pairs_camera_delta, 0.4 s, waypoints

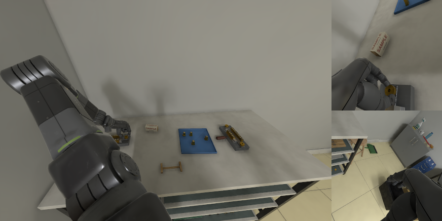R 486 338 -55, 3 84 55, 82 -33 46, 96, tips 15 -12 123, 21 106 124, 4 106 125, -13 107 122, -28 104 102. L -261 168 725, 3 84 54, -77 36 -52, 8, tips 15 -31 124, 15 -62 125, 6 -45 63, -10 -43 56, -22 -42 51. Base. Head 56 32. Camera 576, -2 -84 -54

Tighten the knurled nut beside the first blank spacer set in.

R: position x=+0 y=+0 z=+0 | L: position x=-1 y=-1 z=+0 rotation rx=+0.3 ry=+10.1 rz=+6.7 grip=-8 thumb thumb_x=+1 thumb_y=-32 thumb_z=-14 index index_x=+6 index_y=+32 index_z=-16 middle middle_x=+0 middle_y=+0 middle_z=+0 ring ring_x=+0 ring_y=+0 ring_z=+0 little little_x=+0 little_y=+0 little_z=+0 | base forward=+0 left=+0 turn_left=+0.0
